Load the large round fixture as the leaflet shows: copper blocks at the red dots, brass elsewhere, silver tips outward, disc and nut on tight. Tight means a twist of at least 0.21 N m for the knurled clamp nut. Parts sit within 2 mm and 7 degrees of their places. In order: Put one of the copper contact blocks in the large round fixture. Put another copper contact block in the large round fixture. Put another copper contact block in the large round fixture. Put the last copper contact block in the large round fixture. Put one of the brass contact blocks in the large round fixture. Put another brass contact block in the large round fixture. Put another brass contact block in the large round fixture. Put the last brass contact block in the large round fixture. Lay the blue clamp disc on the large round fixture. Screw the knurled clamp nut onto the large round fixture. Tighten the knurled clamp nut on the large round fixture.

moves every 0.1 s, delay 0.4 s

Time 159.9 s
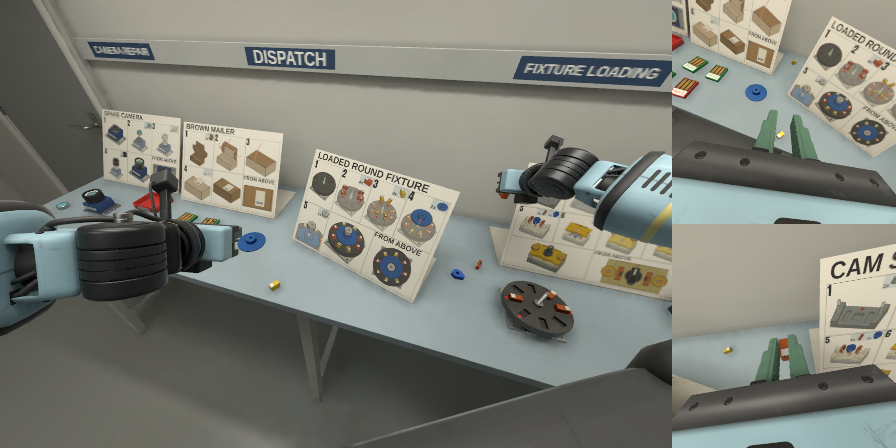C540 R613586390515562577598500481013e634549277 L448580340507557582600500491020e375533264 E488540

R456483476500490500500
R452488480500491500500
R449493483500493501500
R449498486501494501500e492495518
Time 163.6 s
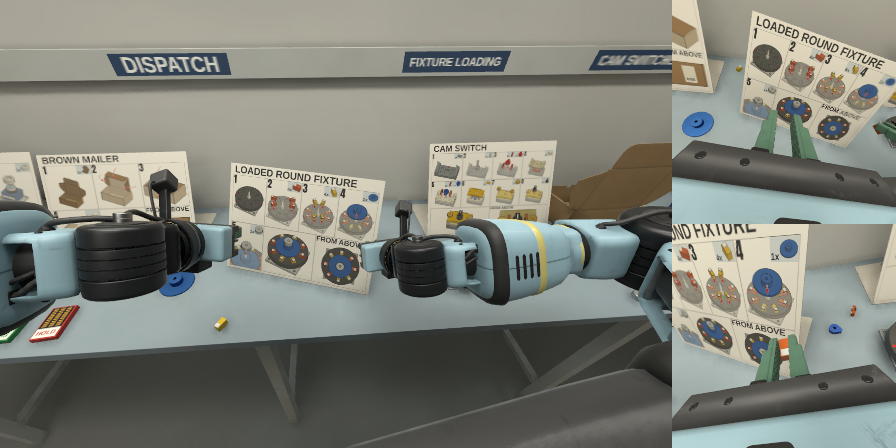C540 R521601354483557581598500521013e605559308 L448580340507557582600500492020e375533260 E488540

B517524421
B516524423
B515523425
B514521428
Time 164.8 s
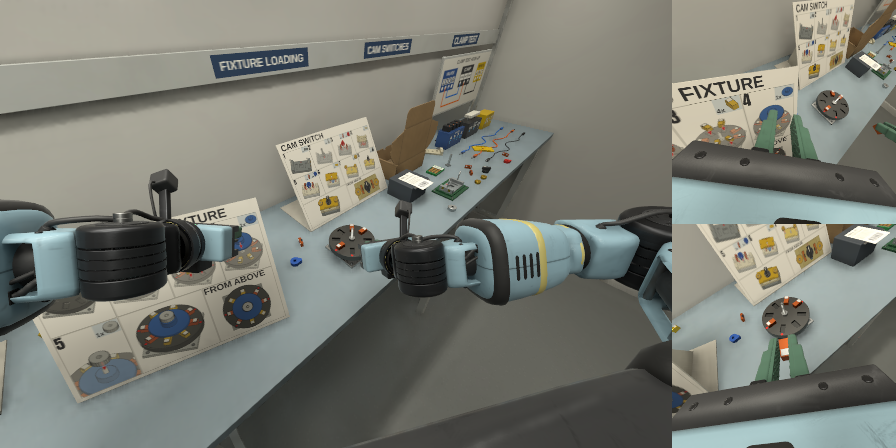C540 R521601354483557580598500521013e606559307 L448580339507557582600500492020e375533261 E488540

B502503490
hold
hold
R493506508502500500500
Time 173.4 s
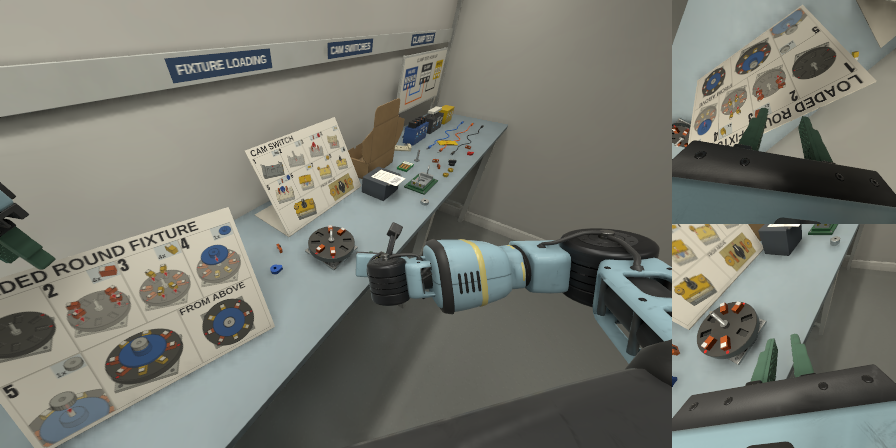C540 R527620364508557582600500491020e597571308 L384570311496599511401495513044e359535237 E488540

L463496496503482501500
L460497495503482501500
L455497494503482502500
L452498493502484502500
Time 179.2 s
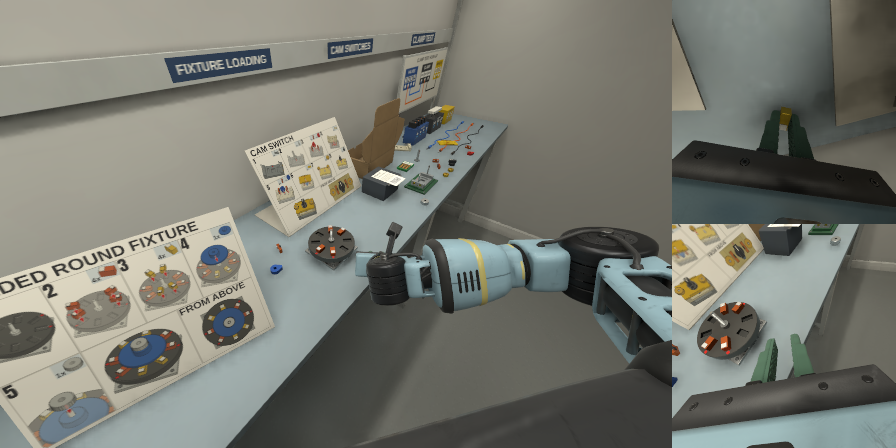C540 R527620364508557582600500491020e596570309 L324642296488599503408490463013e356557228 E488540

L505458511501495501500
L506458511502495501500
L507458510503496501500
L508458509504496501500
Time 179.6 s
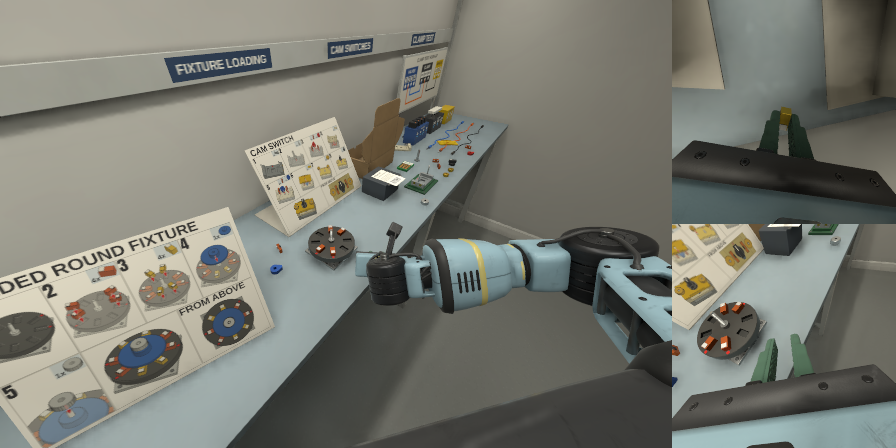C540 R527620364508557582600500491020e596570309 L325627298492600500409492458013e356552229 E488540

L508458508504496501500
L508458507504497502500e500487498
L509458506504498503500e500486499
L510458504504498503500
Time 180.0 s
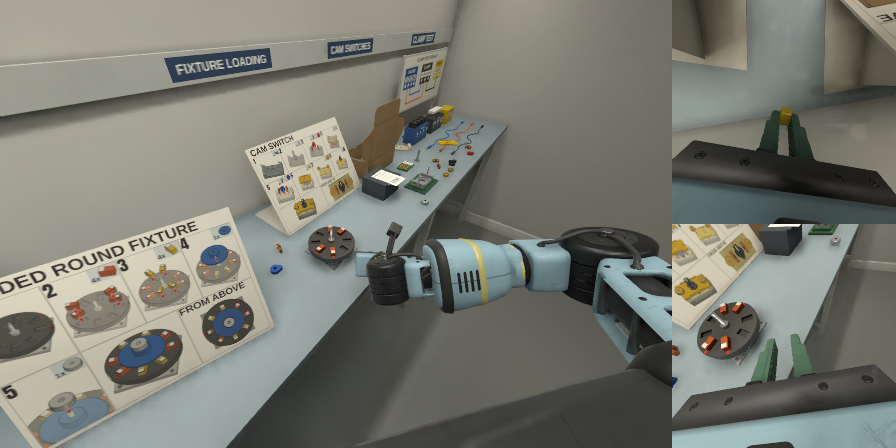C540 R527620364508557582600500491020e596570309 L328609303490600503413493452013e356547229 E488540

L512458503505498503500
L518459502504500502500
L523462501502502501500
L525472503500509500500
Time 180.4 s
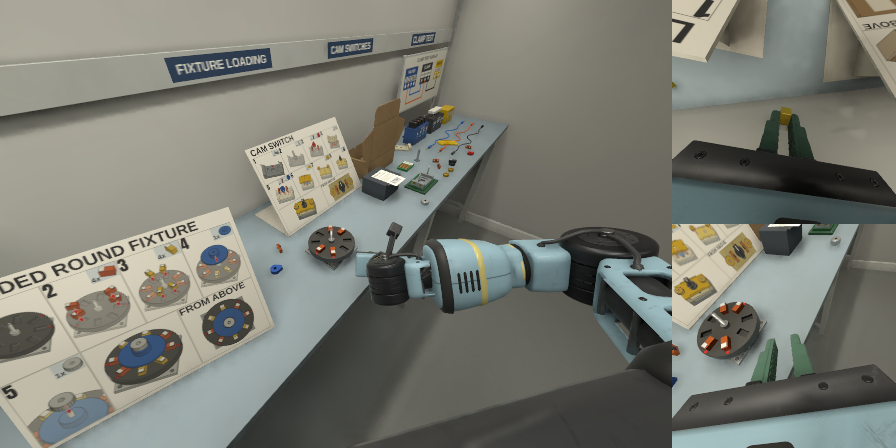C540 R527620364508557582600500491020e596570309 L331590306487599509415494447013e356542227 E488540

L524483506499515500500
L524491511498518499500
L526494514498518499500e504492513
L528496516498518499500
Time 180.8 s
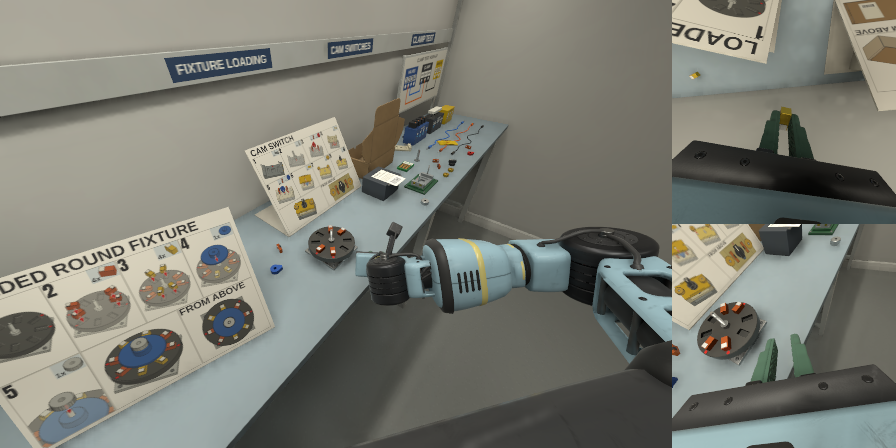C540 R527620364508557582600500491020e596570309 L339572308484598514416494447013e356538226 E488540

L528496515498518499500
L528497515498518499500
L528496515498518499500
L527497515498518499500
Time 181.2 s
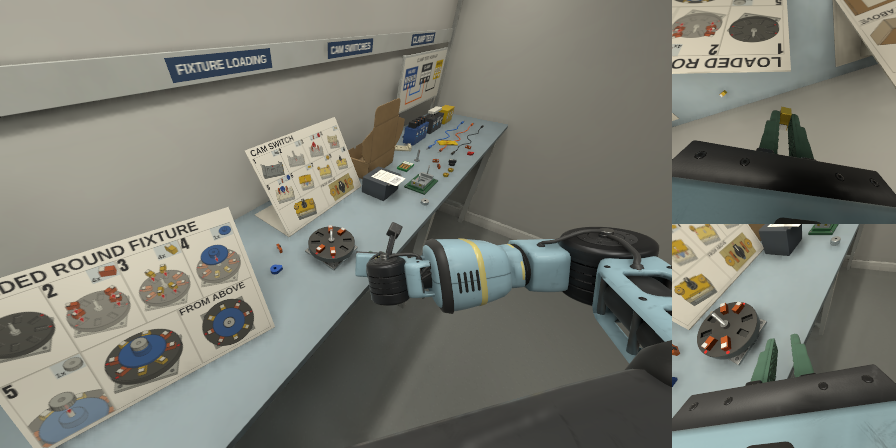C540 R527620364508557582600500491020e596570309 L350567312489598516405494470013e357536230 E488540

L527497514499519499500
L528498514499518500500e508492517
L528498514498518500500
L528497514498518500500
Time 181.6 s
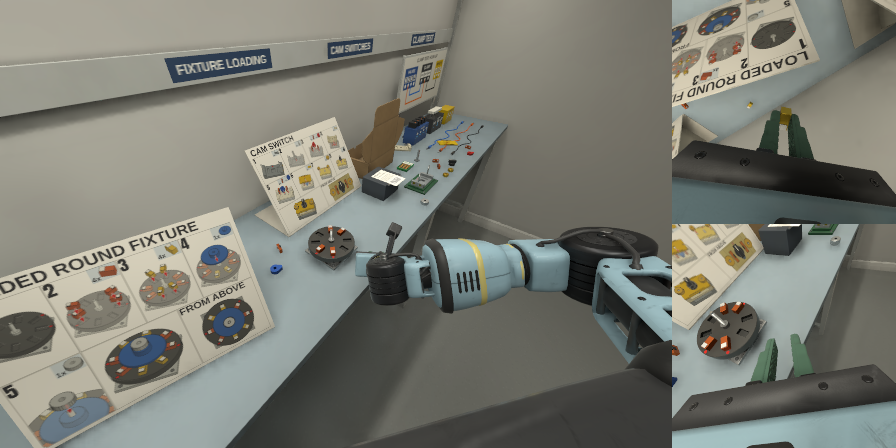C540 R527621364508557582600500491020e596571309 L362565319495599515400495497013e360534238 E488540

L528498514498518500500
L528498514498518500500
L528499513498518500500
L527499513498518501500
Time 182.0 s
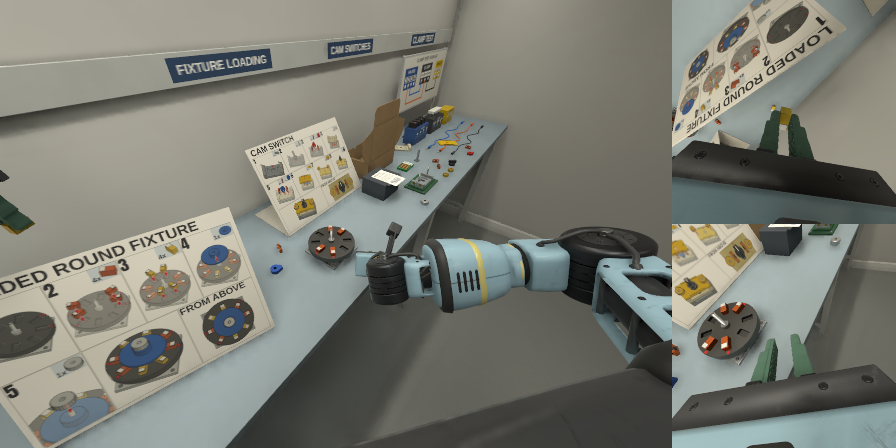C540 R527620364508557582600500491020e596570309 L375564325500599514403496526013e363531246 E488540

L527498514499518501500
L528498514499518501500
L528499513498518501500e517494520
L528500513498518501500e518494520
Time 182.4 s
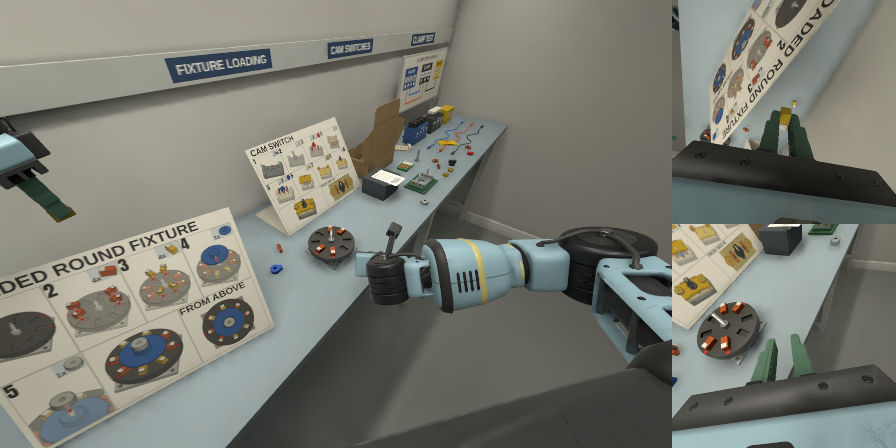C540 R527621364508557582600500491020e596571309 L387563331503599510414498552013e368530254 E488540

L528499514499518501500e519496520
L529499514499518502500e521496520
L529500514499518502500
L528501514499518501500
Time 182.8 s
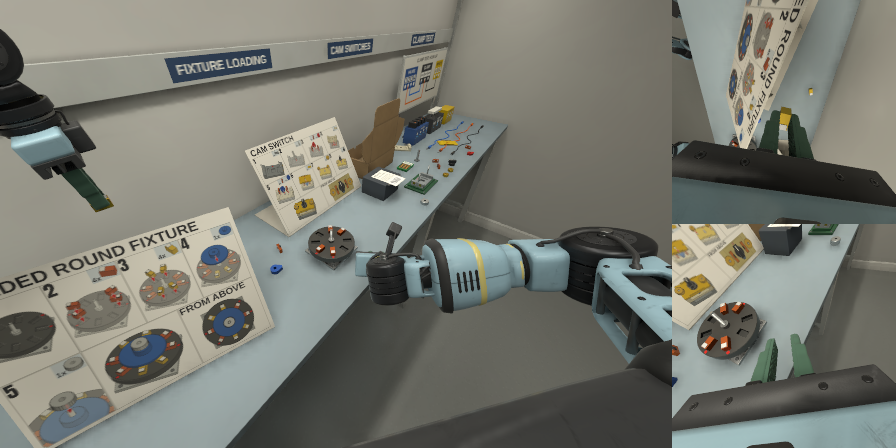C540 R527620364508557582600500491020e596571309 L400563337504600506432498574013e376528263 E488540

L528501514499518501500
L528501513499518502500
L529502513499518502500
L529502514500518502500
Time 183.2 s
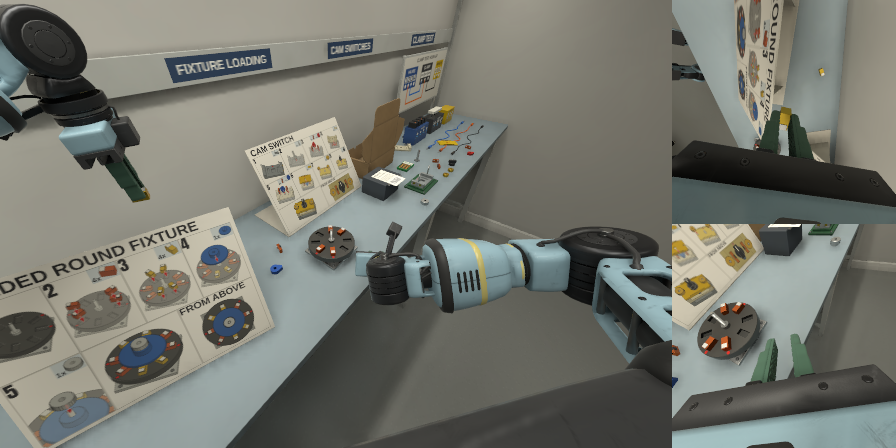C540 R527620364508557582600500491020e596570309 L412563344503600503455499590013e385527272 E488540

L529503514500518502500
L524502511500515502500
L517502508500510501500e518497508
L509501504500505500500
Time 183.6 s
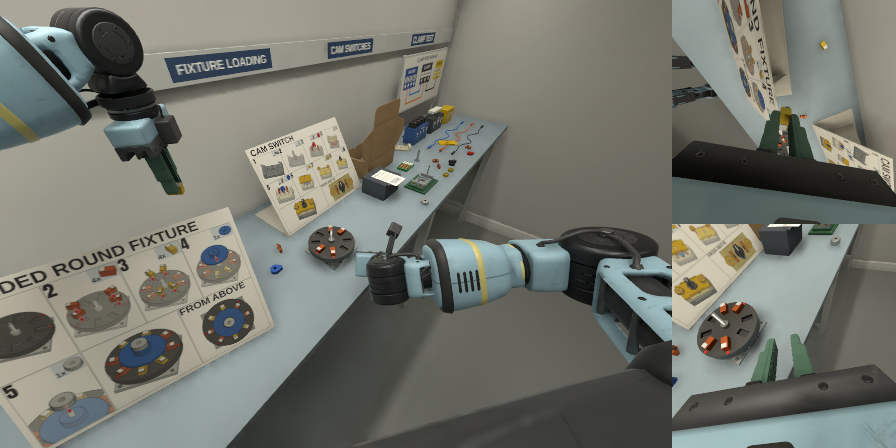C540 R527620364508557582600500491020e596570309 L425563350502600501482500598013e396527280 E488540

L503500501500502500500
hold
hold
hold
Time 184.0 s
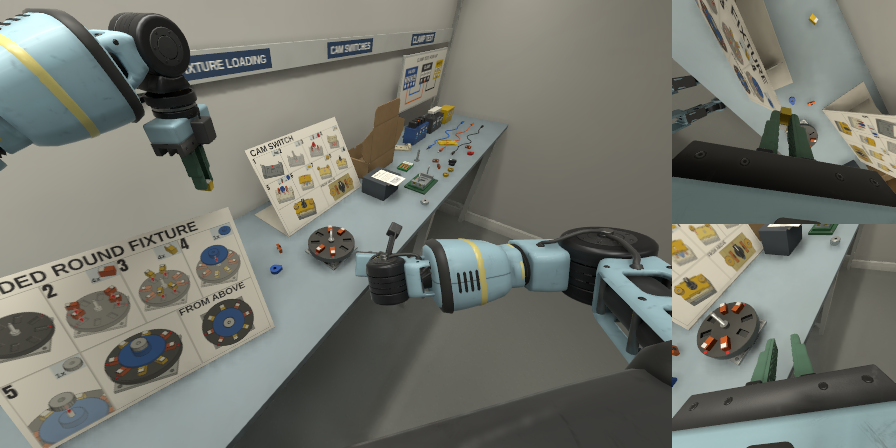C540 R526620364508557582600500491020e596570309 L436564354500600500505500600013e406526285 E488540

hold
B500498501
B501496503
B501494505
B500492506
B500491507
